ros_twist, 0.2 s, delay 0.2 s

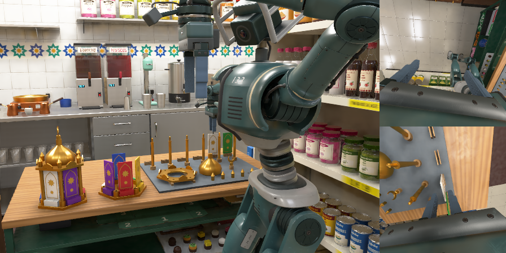R -3 -762 174, 0 0 -100, 17 -99 0, 26. L 305 359 484, 0 0 -100, 0 -100 0, 110. Base. Camera 429 1016 538, -17 -97 -19, -99 17 -1

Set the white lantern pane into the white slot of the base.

right_twist: {linear: {x: 0.000, y: 0.000, z: -0.005}, angular: {x: 0.00, y: -0.01, z: -0.04}}
right_gripper: {position: 0.026}
left_twist: {linear: {x: 0.000, y: 0.000, z: 0.000}, angular: {x: 0.00, y: 0.00, z: 0.00}}
left_gripper: {position: 0.110}
cmd_vel: {linear: {x: 0.000, y: 0.000}, angular: {z: 0.00}}
